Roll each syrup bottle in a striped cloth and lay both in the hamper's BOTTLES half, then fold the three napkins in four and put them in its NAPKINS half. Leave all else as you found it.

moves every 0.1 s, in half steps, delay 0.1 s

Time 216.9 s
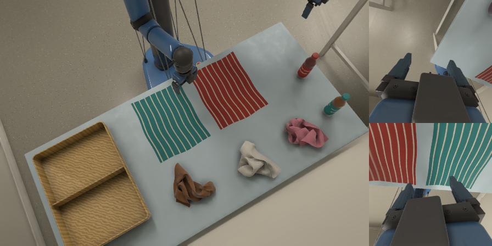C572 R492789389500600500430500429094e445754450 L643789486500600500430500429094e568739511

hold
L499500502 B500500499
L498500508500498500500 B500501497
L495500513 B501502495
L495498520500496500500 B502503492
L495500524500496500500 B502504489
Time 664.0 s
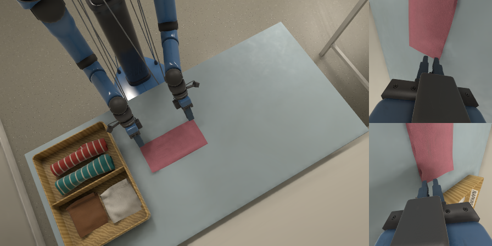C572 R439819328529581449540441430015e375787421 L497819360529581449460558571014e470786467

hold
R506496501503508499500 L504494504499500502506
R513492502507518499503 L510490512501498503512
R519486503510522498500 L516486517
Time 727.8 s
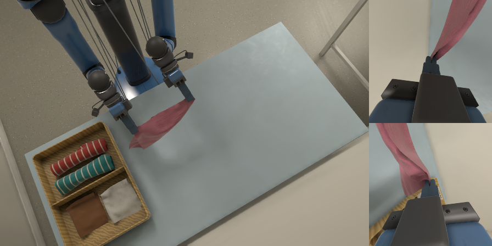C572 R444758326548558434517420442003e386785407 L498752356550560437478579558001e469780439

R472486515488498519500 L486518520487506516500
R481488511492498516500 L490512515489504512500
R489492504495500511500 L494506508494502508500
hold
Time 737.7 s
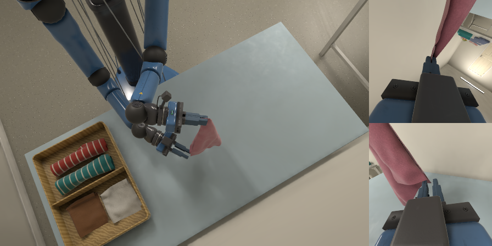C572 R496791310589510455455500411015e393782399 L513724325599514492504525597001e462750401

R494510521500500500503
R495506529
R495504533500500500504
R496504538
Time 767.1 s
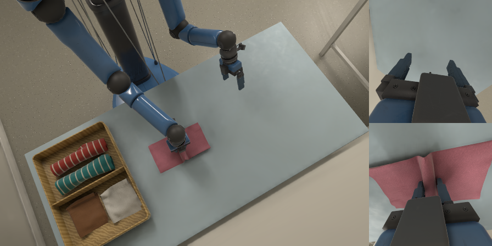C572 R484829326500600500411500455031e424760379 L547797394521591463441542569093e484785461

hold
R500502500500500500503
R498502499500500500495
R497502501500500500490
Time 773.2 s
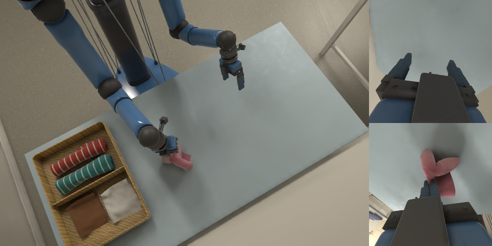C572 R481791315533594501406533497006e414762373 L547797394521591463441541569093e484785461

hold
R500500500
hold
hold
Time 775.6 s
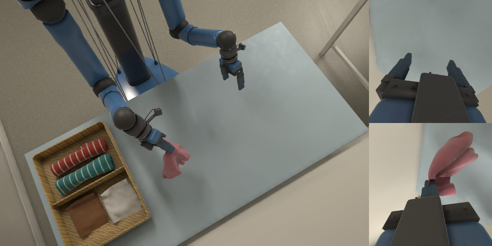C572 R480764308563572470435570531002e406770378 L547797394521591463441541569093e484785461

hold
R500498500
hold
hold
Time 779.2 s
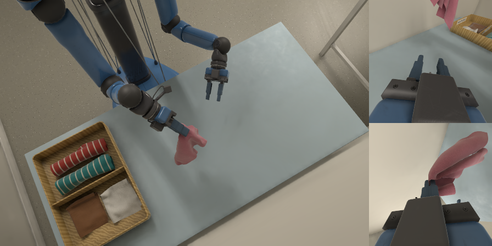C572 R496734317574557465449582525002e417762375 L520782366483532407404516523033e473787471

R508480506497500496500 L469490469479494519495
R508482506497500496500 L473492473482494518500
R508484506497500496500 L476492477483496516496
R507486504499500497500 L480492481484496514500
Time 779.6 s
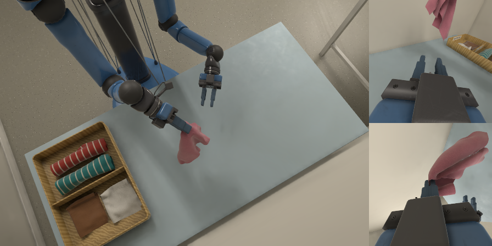C572 R498729318576554463451584523002e419761375 L513780359484514402402504517024e470787474

R505490503499500497500 L487494487487496512500
L492496494493498505500
hold
hold
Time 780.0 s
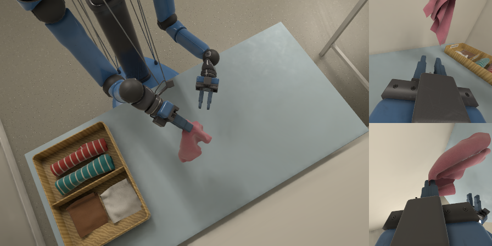C572 R499728319576553463452585523002e420760375 L511779357485507401401500515024e469787475

hold
R500498500
hold
hold
hold
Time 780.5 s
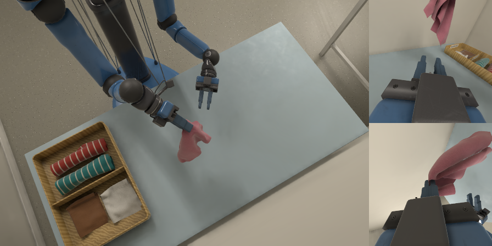C572 R499728319576553463452585523002e420760375 L511779357485507401401500515024e469787475

hold
hold
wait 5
R499492502501494498500 L497494492494504504500
R498484504499488497500 L495488484487508504500
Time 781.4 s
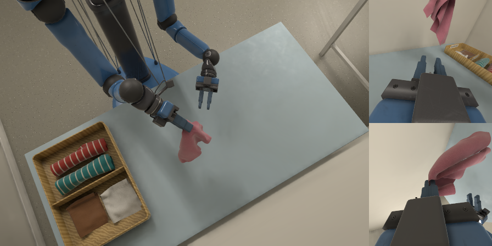C572 R499728319577553464452585522002e420760375 L511779357485507401401500515024e469787474

R498478504499484497500 L491482478484508505500
R496474504499482497500 L489480472480510508500
R496466504499480497500 L488476467478512509500
R496464507499480497500 L486474466476512508500
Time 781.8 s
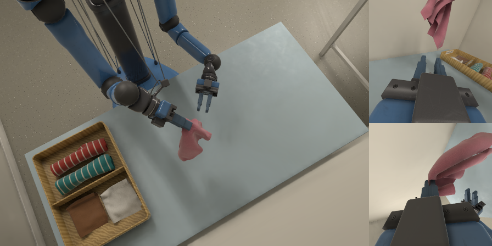C572 R498723320581551472452586517002e419758371 L510776352479494402402498521024e472787471

R496466507501480498500 L485474468477512506500
R496468507499480497500 L483478467479512507500
R496466504499480497500 L480480463479512507500
R497468505499480497500 L479480462479512507500
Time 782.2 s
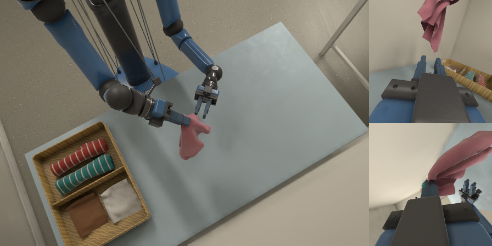C572 R497715321586549486451587508002e419751364 L506770343470474408405497532024e478785461

R497466505499480497500 L475482461478512509500
R497466505501478498500 L473482460476512508500
R496466507501480498500 L473482460477512506500
R495468506499482497500 L476484463481512506500
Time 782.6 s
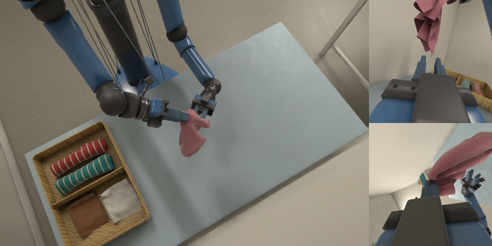C572 R497709322587548498452588501002e419746360 L501766336465458416408498540024e482783453

R496474504499484497500 L479488471483510507500
R498482504501486498500 L486490479486508506500
R498490504501492498500 L492494489492504503500
R499496502
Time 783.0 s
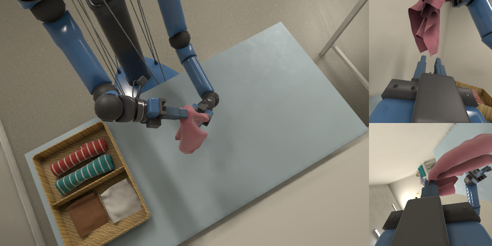C572 R496703323588547510453588495002e419741355 L497763328461445426412499547024e485779442

hold
hold
hold
hold
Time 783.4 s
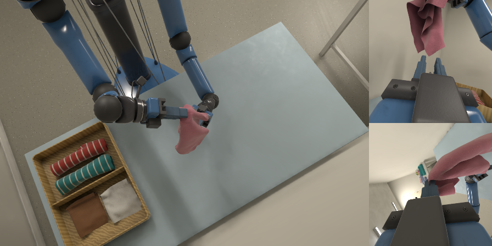C572 R496703323588547510454588495002e419741355 L497763328461445427412500547024e485779442

hold
hold
hold
hold
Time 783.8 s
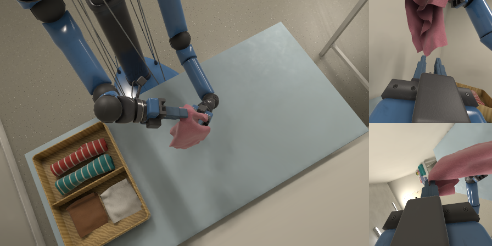C572 R496703323588547510454588495002e419741355 L497763328461445426412499547024e485779442

hold
hold
hold
hold
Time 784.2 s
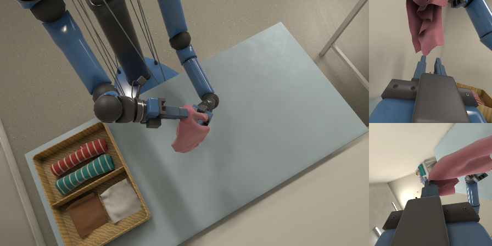C572 R496703323588547510454588495002e419741355 L497763328461445426412499547024e485779442

hold
hold
hold
hold
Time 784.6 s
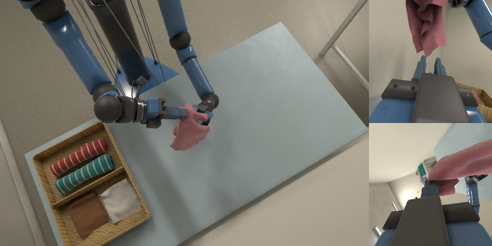C572 R496703323588547510454588495002e419741355 L497763328461445426412499547024e485779442

hold
hold
hold
hold
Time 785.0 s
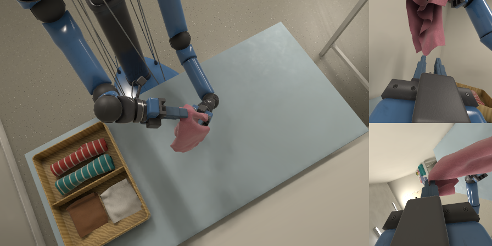C572 R496703323588547510454588495002e419741355 L497763328461445426412499547024e485779442

hold
hold
hold
hold
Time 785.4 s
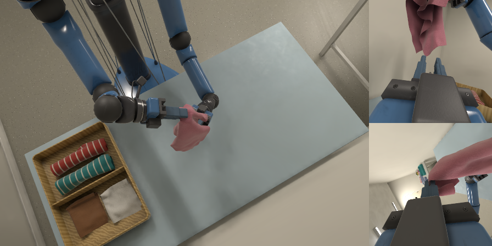C572 R496703323588547510454588495002e419741355 L497763328461445426412499547024e485779442

hold
hold
hold
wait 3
R497500505 L504502506500506500500
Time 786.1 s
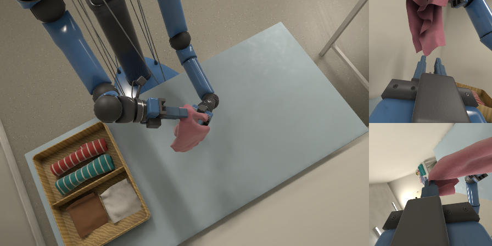C572 R496703323588547510454588495002e419741355 L497763328461445426412499547024e485779442

R495500511 L510506512502510501500
R490498515 L514510516502514501500
R488498519 L516514522503516504500
R487498521 L516514522503518504500
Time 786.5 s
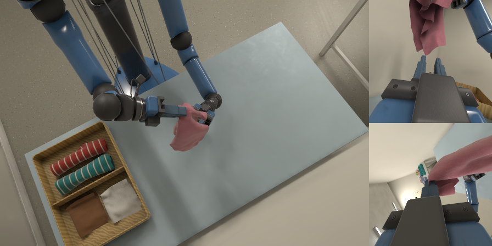C572 R494703325588546510454589495002e419743356 L499765331455445429416498555024e488778441

R487498522 L516512522503518504500
R487498522 L513508518503518504500
R487498521 L507506513502518501500
R486498520 L498498504502520501500
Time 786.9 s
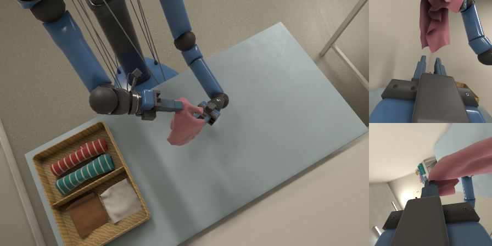C572 R492702330588546510454589495002e418744357 L502767335448445434424495564024e492777439

R486498520 L492490494503520504500
R485496521 L485480486504522504500
R487496522 L480476481504522504500
R487498522 L481474479503522504500
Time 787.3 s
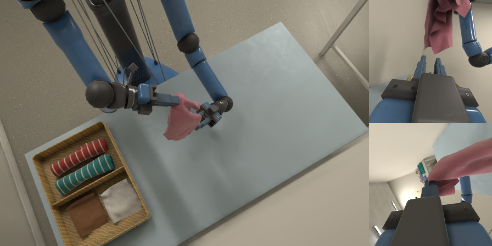C572 R489702334588546510454589495002e417746358 L500766334440445442435492575024e495772433

R487498521 L483474480504520502500
R490498515 L486478484504518502500
R492498512 L488486489501514503500
L494492495500508500500
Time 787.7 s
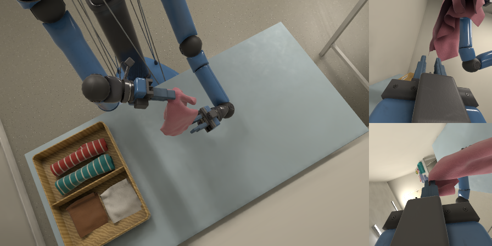C572 R486702338588547510454589495002e417748359 L497760330433445450447488584024e498766425

hold
L500498500500500500500
hold
hold
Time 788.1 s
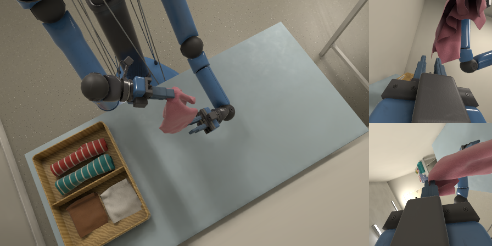C572 R486702339588547510454588495002e417748359 L496759329431445453450488586024e499764422

hold
hold
hold
hold
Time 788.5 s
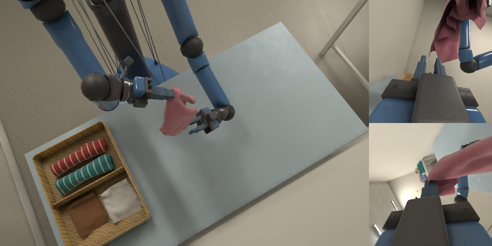C572 R486702339588547510454588495002e417748359 L496759329431445452450488586024e499764422

hold
hold
hold
hold
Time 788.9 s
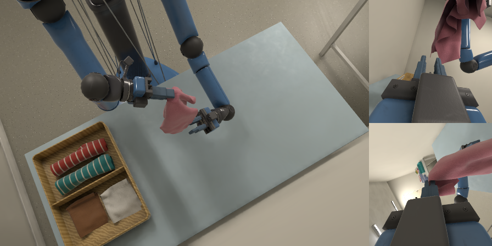C572 R486702339588547510454588495002e417748359 L496759329431445452450488586024e499764422

hold
hold
hold
L495496497
L492492494500500500496
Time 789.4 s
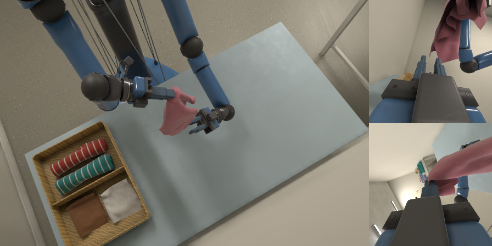C572 R486702339588547510454588495002e417748359 L496759329431445452450488586024e499764422

L488490487
L486486484500500500494
L485486486
L486488488
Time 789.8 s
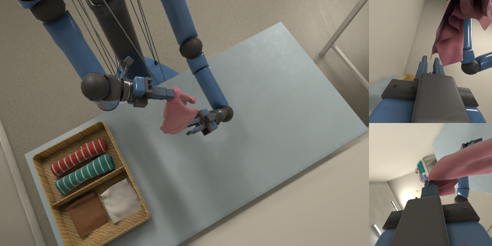C572 R486702339588547510454588495002e417748359 L493757326431445452450488586018e498764421

L486488488
L488488489
L487488491
L486488493
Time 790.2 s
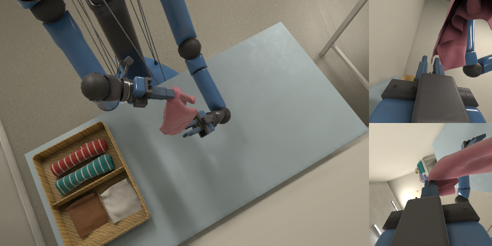C572 R486702339588547510454588495002e417748359 L491755324431445452450488586018e497764420

L486490493
L488490492
L492492494
L495494497
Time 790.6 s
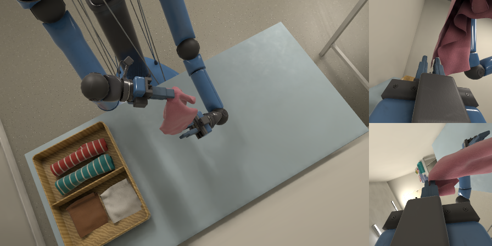C572 R486702339588547510454588495002e417748359 L487752322431445453450488586018e495764419

L496496498
hold
hold
hold
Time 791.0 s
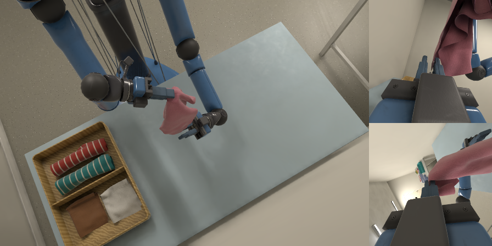C572 R486702339588547510454588495002e417748359 L487752321431445452450488586018e495764419

hold
L499500502
hold
L501500503
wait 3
L501500498
L503500495
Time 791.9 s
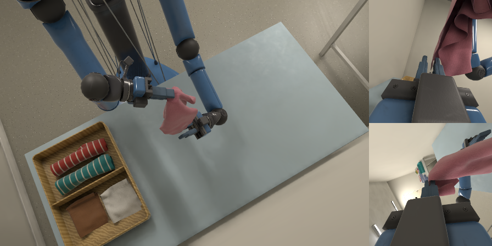C572 R486702339588547510454588495002e417748359 L487752322431445452450488586018e495764420

L504500491
L504500491
L504498491
L504496493
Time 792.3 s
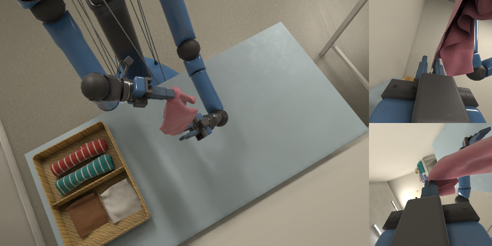C572 R486702339588547510454588495002e417748359 L488752320431445452450488586018e496762417

L503494495
L500496496
hold
L500498500
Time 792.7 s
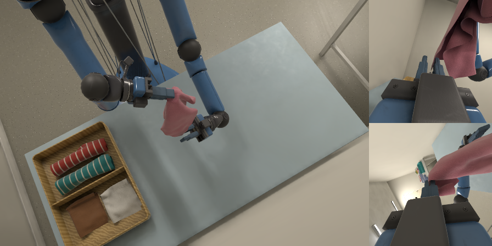C572 R486702339588547510454588495002e417748359 L488751318431445452450488586018e497760415

hold
hold
L497498501
L496494503
L496492503
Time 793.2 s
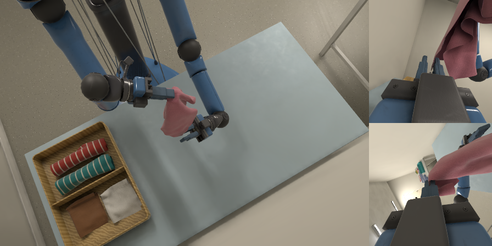C572 R486702339588547510454588495002e417748359 L488751318431445452450488586018e496760416

L496494503
hold
hold
L500498500500500500494
hold
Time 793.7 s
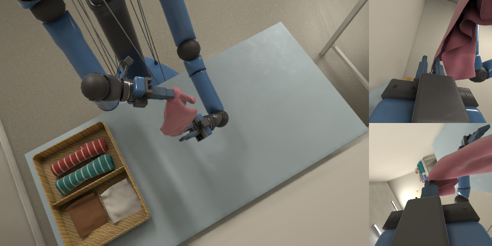C572 R486702339588547510454588495002e417748359 L488750319431445452450488586018e496761417

hold
L499500502
L499500502500500500496
hold
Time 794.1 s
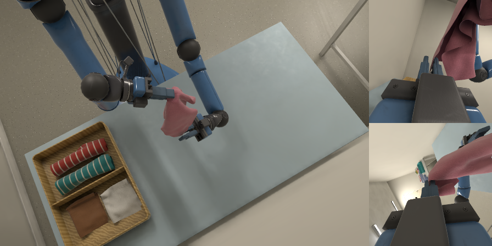C572 R486702339588547510454588495002e417748359 L488750319431445452450488586006e496761417

L500500500500500500495
hold
L499498502
hold
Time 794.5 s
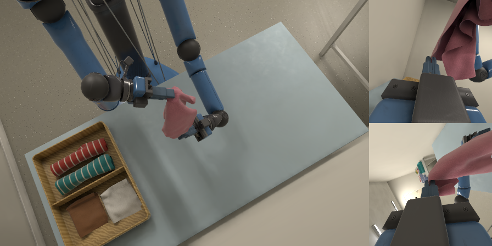C572 R486702339588547510454588495002e417748359 L488750319431445452450488586001e496761417

hold
hold
hold
hold
hold
